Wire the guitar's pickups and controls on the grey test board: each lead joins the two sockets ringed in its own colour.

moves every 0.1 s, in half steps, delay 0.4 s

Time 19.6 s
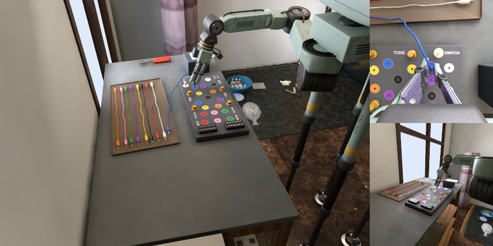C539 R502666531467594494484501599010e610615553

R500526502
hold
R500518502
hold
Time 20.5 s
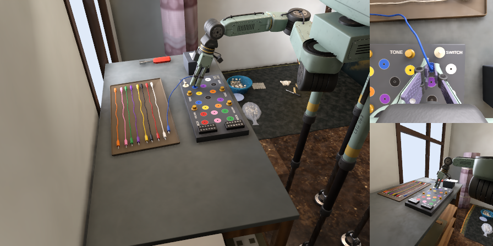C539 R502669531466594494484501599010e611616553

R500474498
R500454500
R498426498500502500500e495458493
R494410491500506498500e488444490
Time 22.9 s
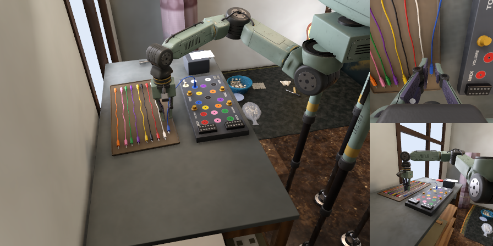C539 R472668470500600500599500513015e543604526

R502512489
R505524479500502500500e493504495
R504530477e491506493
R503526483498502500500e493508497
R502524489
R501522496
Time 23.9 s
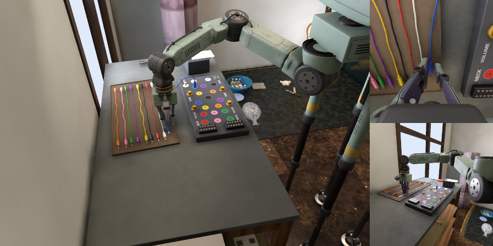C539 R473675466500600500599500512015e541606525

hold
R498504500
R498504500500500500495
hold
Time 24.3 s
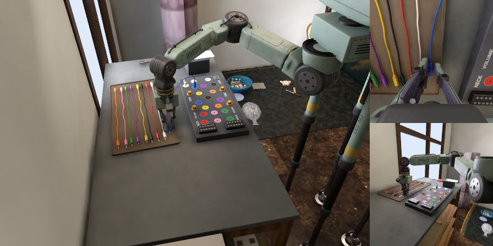C539 R474677466500600500598500521015e541608526

R500504500500500500495
hold
R500494500500500500497
R500476500
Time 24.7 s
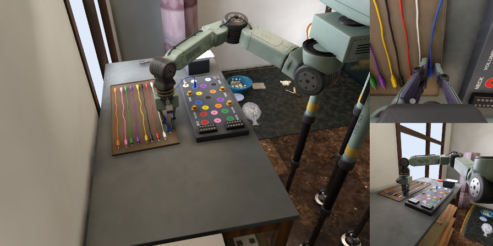C539 R474678466500600500598500522011e541608526

R500460500
R500456500e508472497
R500466500e506478497
hold
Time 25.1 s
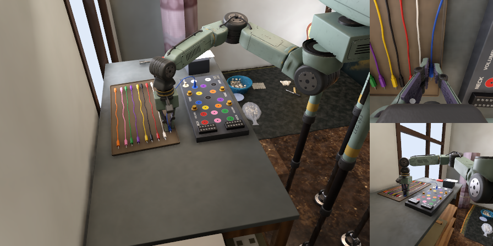C539 R474677466500600500598500522011e541608526

hold
hold
hold
hold
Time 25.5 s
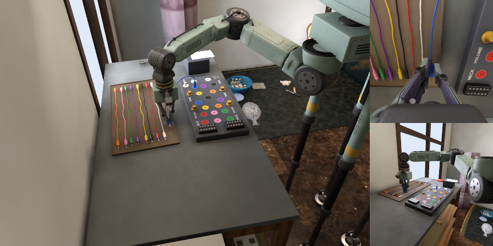C539 R474669466500600500598500522010e542604525

R499500508504484501500
R499498518509464503500
R499498533515440508500e514492510
R499498543520422511500e525488518
R502498548521412517500e540492532
R507498545519406519500e558498547
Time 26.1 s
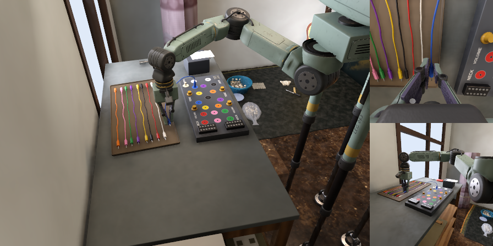C539 R474669467500600501597500526010e542604525

R519502540516404524500e577510561
R529508530512406524500e592522568
R537510518506412523500e600532567
R542514511502422522500e598540557
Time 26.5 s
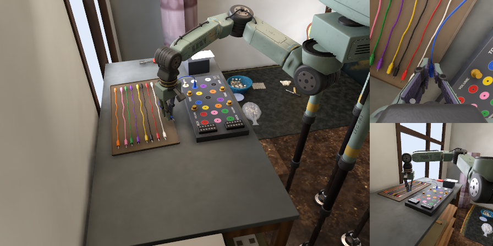C539 R474669476485598511564501577010e550602532

R538518508501448516500
R527520506499474508500
R519514503500490502500
R514504502500496498500
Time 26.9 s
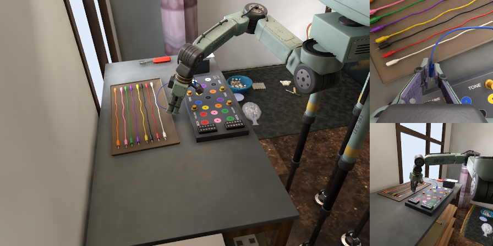C539 R480670482463593501503500600010e570608546

R512490502501500494500
R513482504502500489500
R515478504503500479500
R517482503503502471508
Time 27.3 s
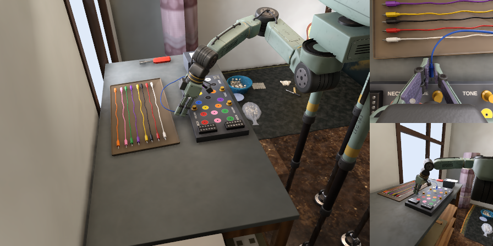C539 R486674483458590493484500599010e577612549

R516488501506500465500e458466476
R514490502506500465490e455468475
R511472502504500477500e472470480
R507450505e501474492
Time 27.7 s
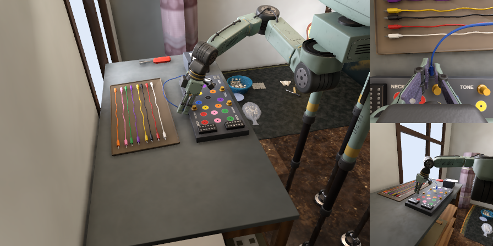C539 R488670483468594494484500599011e574608547

R518442523e533476505
R534454545500500502500
R547478565499500504500
R552502573499500506500
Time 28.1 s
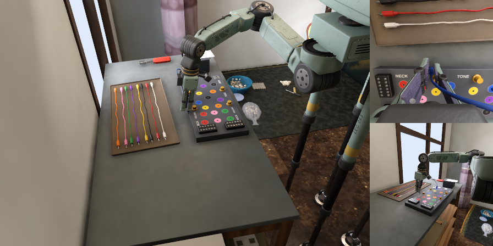C539 R491667484486599498484500599011e569603544

R539524554
R521534527e534518513
R506526509500500500500e511508504
hold
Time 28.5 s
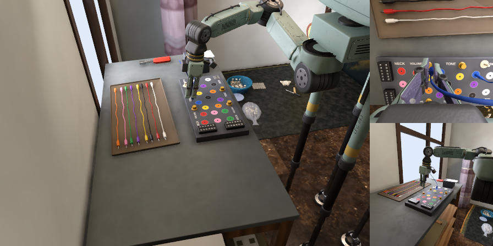C539 R499658494484599497484500599010e585602549

hold
hold
hold
R498506498500500490500
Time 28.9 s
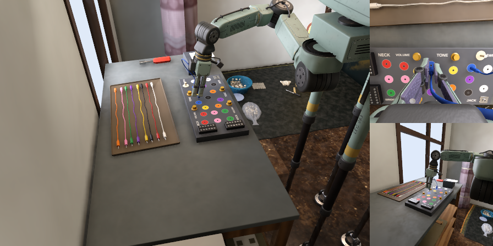C539 R503663500482598497484500599010e590605550

R495512497501500482500
R493516497502500486500
R498518498
R500516500
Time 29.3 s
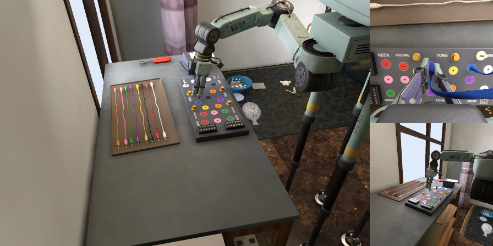C539 R503663500482598497484500599010e590605550

R500518500
R500518500
R500520500
R500522500
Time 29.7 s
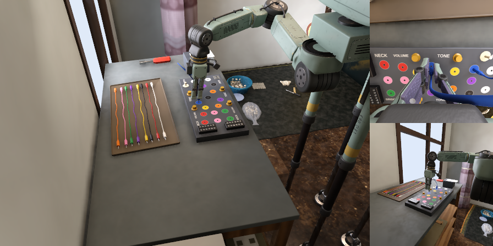C539 R502666500491600498484501599010e584605549

R500526500e500506502
R500524500e500504500
hold
hold
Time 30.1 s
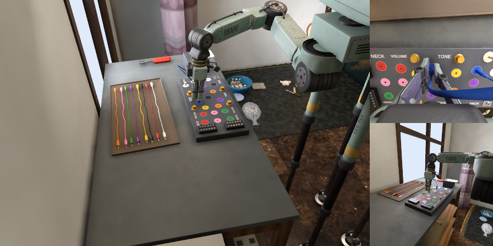C539 R502668500491600498484501599010e584606550

hold
R500514500500500500510
R500510500500500500505
R500506500
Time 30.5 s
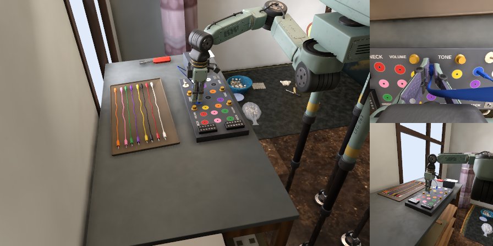C539 R502669500491600498484500599010e584606549

R502492500
R514476502501500496500
R527460506502500489500
R535436506502500488500e515460492
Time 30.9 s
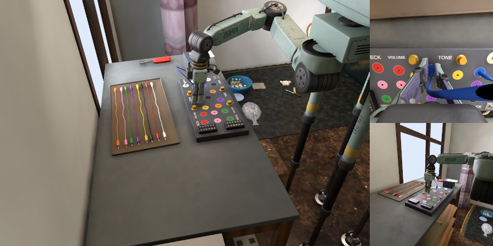C539 R502671500491600498484500599015e584607549

R535410506502500488500e516448487
R521386503e511444482
R506370501501500496500e495462485
R502366500e484476486
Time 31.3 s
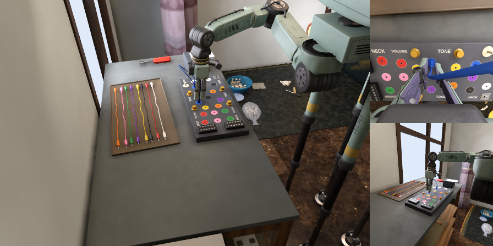C539 R506664500495600499484500599015e585604549

R500376498e478482487
R500402498e480484487
R500436500e481496493
R498468500
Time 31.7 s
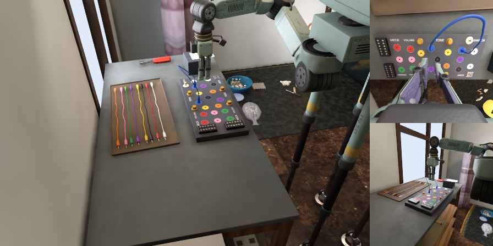C539 R510636501500600500484500599015e586594546

hold
hold
hold
hold
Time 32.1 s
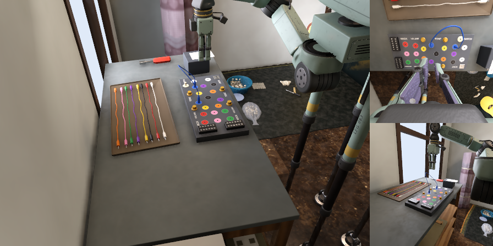C539 R510621501500600500484500599015e583592544

Re489518506
Re483530509
hold
hold
hold
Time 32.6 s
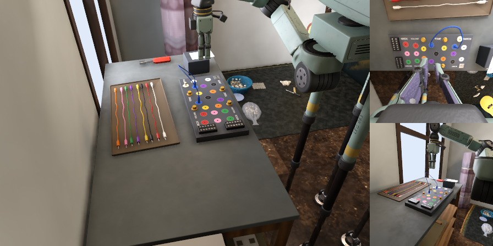C539 R510621501500600500484500599015e582592544

B500499500
B501498500
R500500502 B502497500
hold
hold
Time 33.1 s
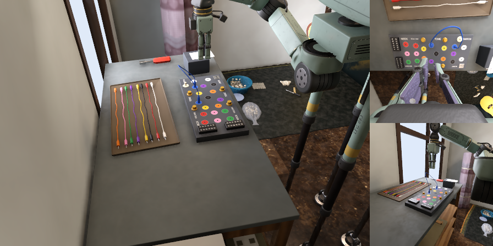C539 R510621501500600500484500599015e580595545

hold
R484500511500490500500e497490494
R462500526500476500500e490484489
R431500548500460500500e464498488
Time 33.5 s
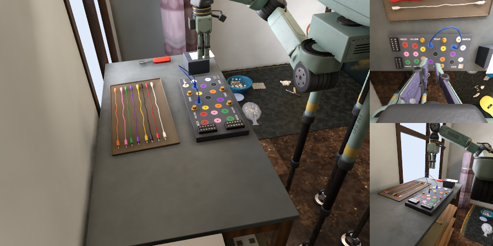C539 R509621502500600500484500599015e580595546

R409500563500446500500e439514486
R392502572500436500500e433502474
R385504579500430502500e428496465
R387516577501426504500e423510464
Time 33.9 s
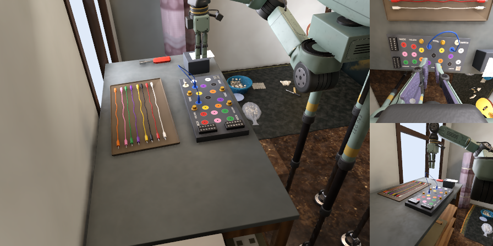C539 R504621505500600500473500596015e576594544

R396540571503426504500e424528468
R409578563502424502500e435546476
R427606550502426502500e454560489
R436622545503428504500e459562495
